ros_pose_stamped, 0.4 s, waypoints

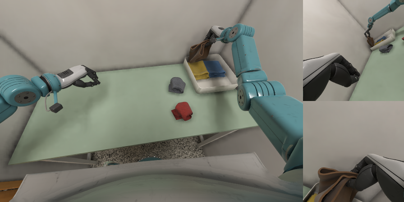R 747 -384 980, 40 12 -91, 91 -11 39, 5, tips 14 29 125, 21 48 125, 4 50 126. L 480 211 986, 36 -30 -88, -67 57 -47, 0, tips 14 -42 123, 23 -50 126, 4 -50 126. Base. Head -5 58. Camera 136 -6 1350, 53 -5 -85, -9 -100 0
right_pose: {position: {x: 0.7474, y: -0.3837, z: 0.9802}, orientation: {x: 0.720, y: 0.659, z: 0.195, w: 0.092}}
right_gripper: {position: 0.0046}
right_thumb: {thumb_x: 0.0137, thumb_y: 0.0293, thumb_z: 0.1252}
right_index: {index_x: 0.0215, index_y: 0.0481, index_z: 0.1250}
right_middle: {middle_x: 0.0036, middle_y: 0.0495, middle_z: 0.1262}
left_pose: {position: {x: 0.4798, y: 0.2108, z: 0.9862}, orientation: {x: -0.406, y: 0.881, z: -0.219, w: 0.101}}
left_gripper: {position: 0.0000}
left_thumb: {thumb_x: 0.0136, thumb_y: -0.0424, thumb_z: 0.1229}
left_index: {index_x: 0.0225, index_y: -0.0504, index_z: 0.1257}
left_middle: {middle_x: 0.0044, middle_y: -0.0503, middle_z: 0.1258}
base: {forward: 0.0000, left: 0.0000, turn_left: 0.000}
head: {pan: -0.086, tilt: 1.014}

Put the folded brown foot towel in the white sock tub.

right_pose: {position: {x: 0.7451, y: -0.3875, z: 0.9642}, orientation: {x: 0.720, y: 0.659, z: 0.195, w: 0.092}}
right_gripper: {position: 0.0000}
right_thumb: {thumb_x: 0.0190, thumb_y: 0.0688, thumb_z: 0.1083}
right_index: {index_x: 0.0180, index_y: 0.0265, index_z: 0.1141}
right_middle: {middle_x: 0.0056, middle_y: 0.0360, middle_z: 0.1184}
left_pose: {position: {x: 0.4804, y: 0.2098, z: 0.9853}, orientation: {x: -0.406, y: 0.881, z: -0.219, w: 0.101}}
left_thumb: {thumb_x: 0.0139, thumb_y: -0.0429, thumb_z: 0.1221}
left_index: {index_x: 0.0222, index_y: -0.0495, index_z: 0.1255}
left_middle: {middle_x: 0.0046, middle_y: -0.0497, middle_z: 0.1244}
base: {forward: -0.0004, left: 0.0002, turn_left: 0.000}
